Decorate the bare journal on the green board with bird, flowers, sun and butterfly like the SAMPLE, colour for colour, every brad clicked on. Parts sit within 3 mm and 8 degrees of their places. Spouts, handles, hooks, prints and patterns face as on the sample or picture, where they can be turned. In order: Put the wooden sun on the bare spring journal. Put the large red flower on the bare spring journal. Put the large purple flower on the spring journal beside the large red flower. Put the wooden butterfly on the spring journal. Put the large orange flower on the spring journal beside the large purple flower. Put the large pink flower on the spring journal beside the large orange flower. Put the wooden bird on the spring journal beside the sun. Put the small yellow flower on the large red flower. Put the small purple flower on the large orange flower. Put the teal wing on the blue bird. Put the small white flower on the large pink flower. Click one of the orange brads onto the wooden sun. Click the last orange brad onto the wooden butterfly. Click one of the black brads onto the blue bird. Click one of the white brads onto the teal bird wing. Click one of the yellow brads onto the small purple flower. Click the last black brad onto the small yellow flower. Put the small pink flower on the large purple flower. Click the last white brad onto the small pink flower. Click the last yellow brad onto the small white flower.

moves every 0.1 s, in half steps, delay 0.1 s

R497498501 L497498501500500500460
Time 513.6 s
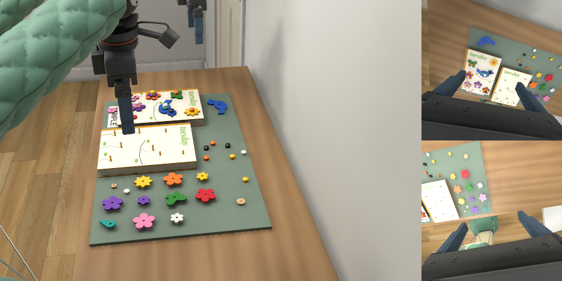C534 R464612434500600500519500402110e410580322 L488627563500600500519500402110e388590639

R496496495 L495498497500500500460
R493496487 L494498490500502500460
R489496462 L486504472500506500460
R483498431 L477514446498510499470
R479498406e458550444 L470530426500512500500
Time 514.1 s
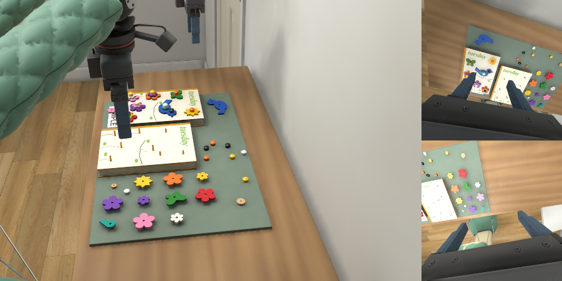C534 R463612431500600500519500402110e409582319 L487628560500600500518500402068e389590638

R477498393e449558440 L466546413500516500500
R476496391e448564441 L462558408500518500500e539512476
R477498393e450568445 L463562411500516500500e540514474
R477496393e450568450 L463564411500516500500e544514470
R477496398e452568455 L464564409498516499500e549518465
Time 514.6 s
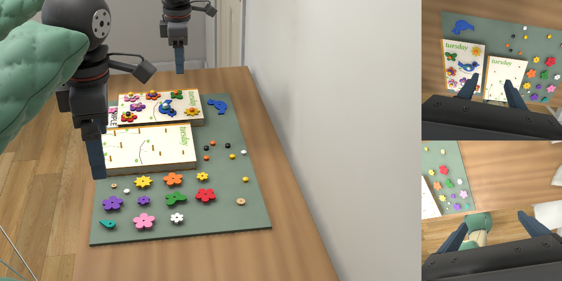C534 R457613402500600501519501402110e395598303 L478642537500600501503501400057e395592634

R480496413e461558467 L463560411498516499500e550520464
R482496430e470546476 L462562408499518502500e556522458
R489496455 L464562412499516502500e556520453
R493496476 L463564411500516500500e558520450
R495498493 L463562411498516499500e558522445
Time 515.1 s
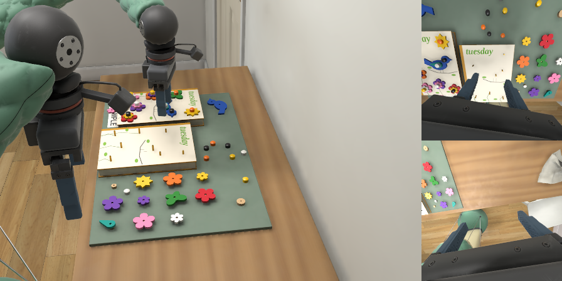C534 R453612383500600501519501402110e384613294 L469659513500600501489500401057e407595625

R496496500 L462562408498518499500e560522437
L463560413498516499500
L464560416500516500500
L470560426500514500500
L476558443497510501500
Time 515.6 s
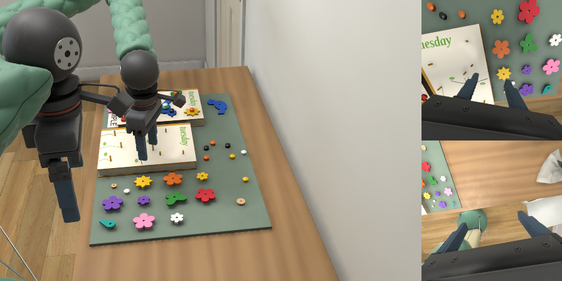C534 R453612382500600500519500402110e383613294 L460675490500600501474501403057e421600610

L483552461497506501500e532528463
L488540480500504500500
L493524492
L497512498
L497504501
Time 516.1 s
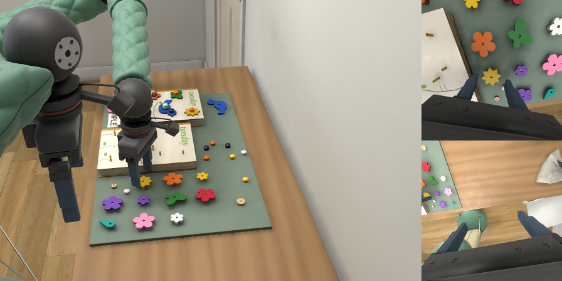C534 R453612382500600500519500402110e383613294 L457686483500600501470500405057e427605602

hold
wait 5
R496496503 L498496503
R494494503 L496494503
L496494503
hold
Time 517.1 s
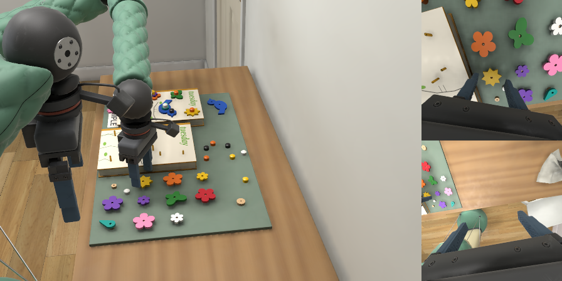C534 R453612382500600500519500402110e383613294 L457686483500600500470500405057e427605603

hold
hold
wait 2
L499506502
L501514503498498499500
R498496503 L499518502
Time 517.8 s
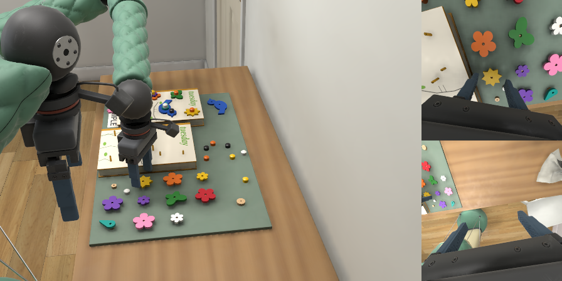C534 R452612382500600500519500402110e383613294 L457687483500600500470500405057e427605603

L499516502
hold
L499502502
L497498501
L497498501500500500475
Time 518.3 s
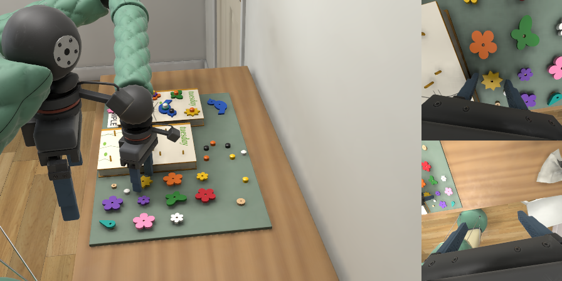C534 R453612382500600500519500402110e383613294 L457691483500600500471500404057e428608603

hold
hold
hold
L497492501
L497482501
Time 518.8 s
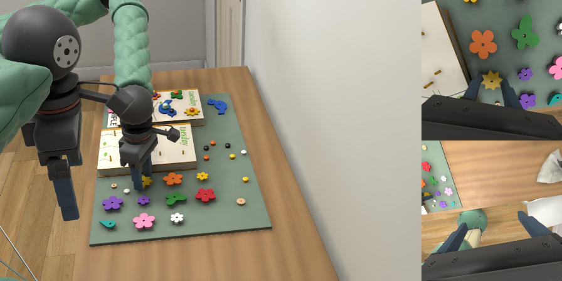C534 R453612382500600500519500402110e383613294 L457691483500600500471500404043e428608603

L499466502
L499452502
L506454510e493480501
L518472521
L537486541500498500500
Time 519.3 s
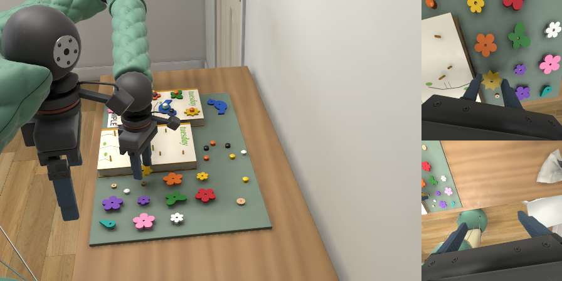C534 R452612382500600500519500402110e383613294 L458682484500600500471500404043e426604604

L557494562500496500500
L569498573500496500500
L573498575500496500500e486516529
L561496563
L549496552501498498500
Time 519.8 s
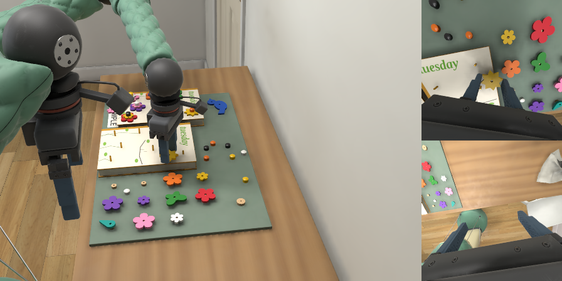C534 R453612383500600500519500402110e383613294 L472681498499600499473499404043e421606612

L532498536501498498500
L519498520
L507498508
hold
hold
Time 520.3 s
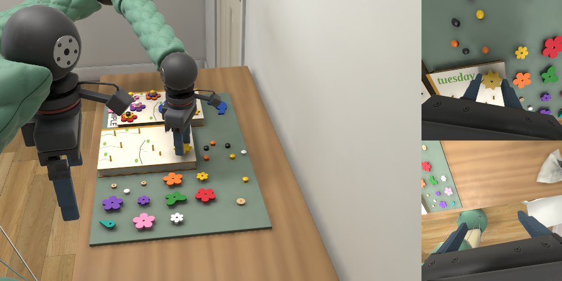C534 R453612382500600500519500402110e383613294 L481681506500600500474500403043e420608615

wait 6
L498498503
L498500503
L498504503
L498508503
L498510503
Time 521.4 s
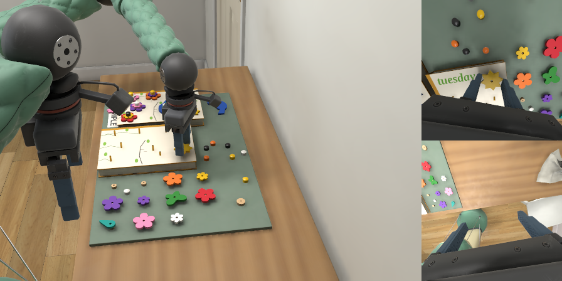C534 R453612382500600500519500402110e383613294 L481682506500600500474500403043e419608616

L497508501
L497510501
L497508501
L497506501
hold
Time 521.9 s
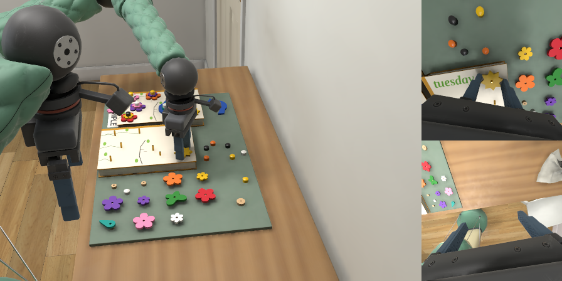C534 R453612382500600500519500402110e383613294 L481685506500600500474500403043e420610616

hold
hold
L499498502500498500510
L499498502500498500508
L499498502500500500500
L497496501
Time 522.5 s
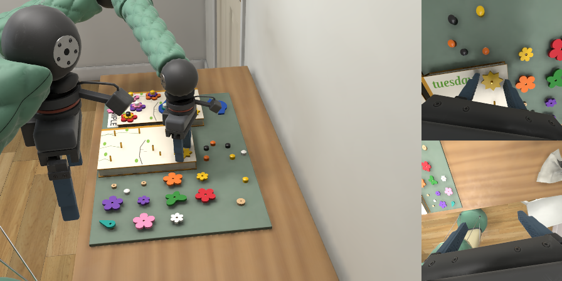C534 R453612382500600500519500402110e383613294 L481686506500600500475500403053e420610616

L497492501e504496493
L497482501
L500474496
L505472487
L515478465500502500510
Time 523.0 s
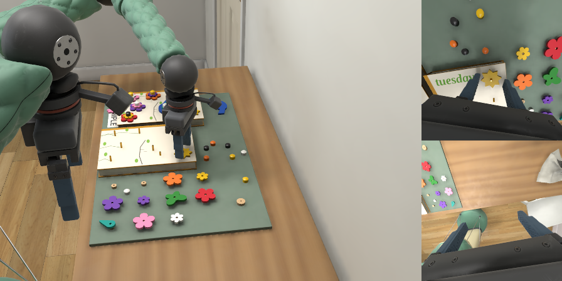C534 R453612382500600500519500402110e383613294 L481682506500600500475500403051e420608615

L525488438500506500500
L533496415500508500500e555506418
L540498408498506499500e556504408
L540498408498506499500e552506406
L537502413499506497500
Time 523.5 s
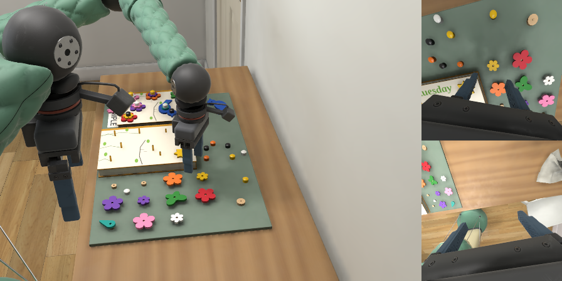C534 R453612382500600500519500402110e383613294 L488681489500600500471500404061e429607600

L532510422501506498500
L524524440500504500500
L516532459498504499500
L509522480
L502508492
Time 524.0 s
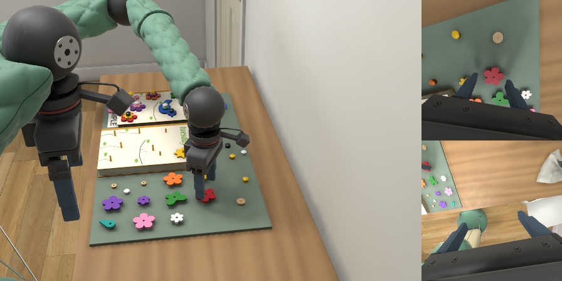C534 R453612382500600500519500402110e384613294 L496686471500600500466500406061e438611583

L498500499
hold
hold
hold
hold
L498504503
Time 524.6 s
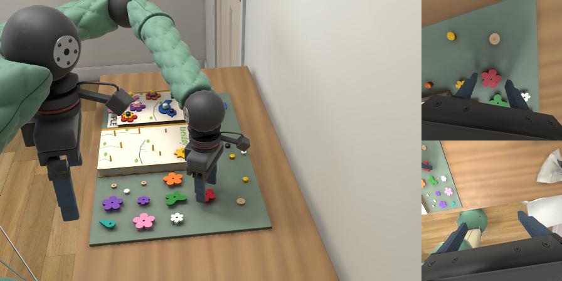C534 R453612382500600500519500402110e383613294 L496687470500600500466500406061e439612582

L498512503500502500500e507510488
L498514503
L497510501
L497506501
L497502501
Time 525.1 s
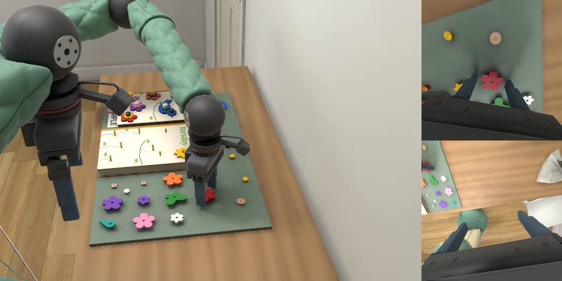C534 R453612382500600500519500402110e383613294 L496690470500600500465500406061e439613582

hold
L497498501500500500474
hold
hold
hold
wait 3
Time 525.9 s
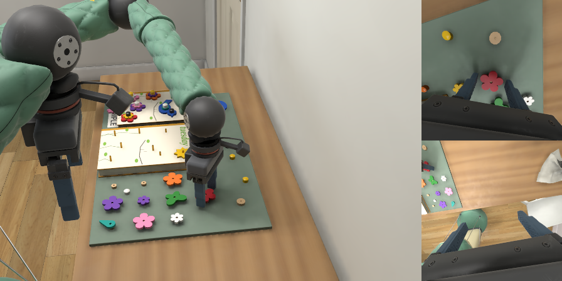C534 R453612382500600500519500402110e383613294 L496691470500600500465500406049e439613581

hold
L498492503
L496482503
L484464507500496500500
L466448516500492500500
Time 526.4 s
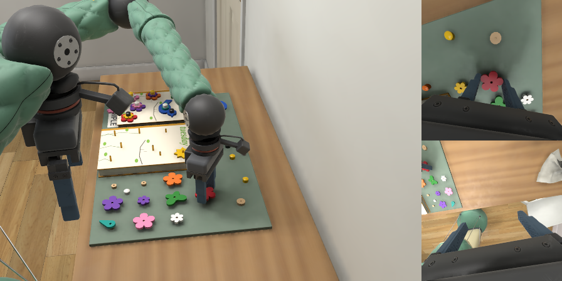C534 R453612382500600500519500402110e383613294 L496690470500600500465500406046e439613582

L442446527500486500500e480468532
L418460537500482500500e472468546
L404480545500478500500e469478556
L400492548500478500500e469488556
L399498547501478503500e469490556
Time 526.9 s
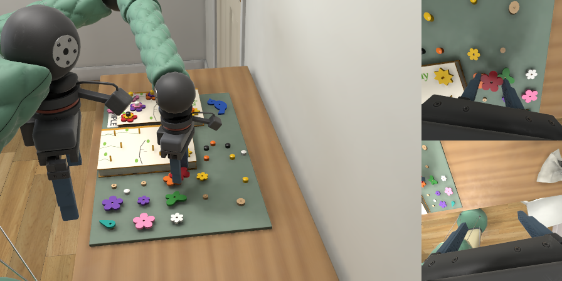C534 R452612382500600500519500402110e383613294 L478680479501600500480500402046e432604593

L400498545501478503500e469492551
L399498547499476502500e464492556
L399498547500476500500e464490553
L399498547499478502500e462492552
L405498543501480503500e465492547
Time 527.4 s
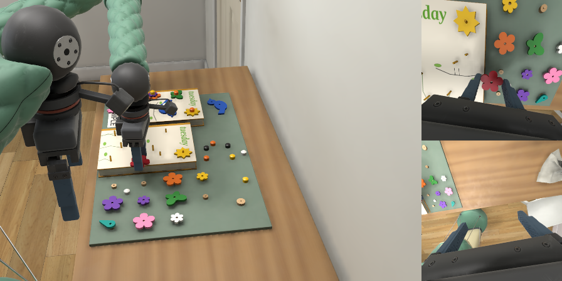C534 R453612382500600500519500402110e383613294 L456680489501600500498500400046e422600609

L417500539501482503500e470494538
L433498529500484500500
L454498520500490500500
L474498513500494500500
hold
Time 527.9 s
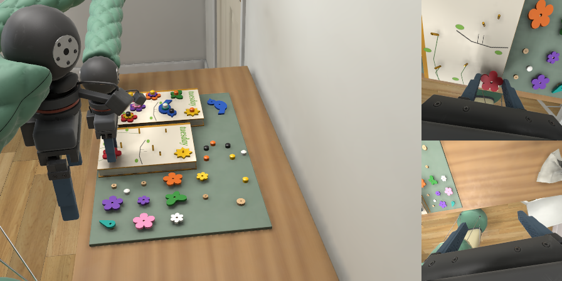C534 R452612382500600500519500402110e383613294 L436680498501600500513500401046e413597619

L495498502
hold
hold
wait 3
L498500503
L496504503
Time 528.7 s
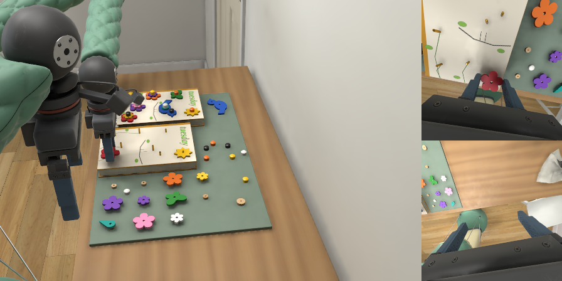C534 R453612382500600500519500402110e383613294 L436680499501600500513500401046e413597619

L496508503
L497510501
L499510502
L497510501
L497510501
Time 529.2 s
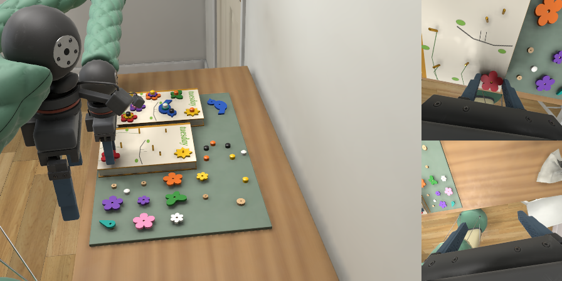C534 R453612382500600500519500402110e383613294 L436683499500600500513500401046e413599620

L497508501
L499510502
L499508502
hold
hold
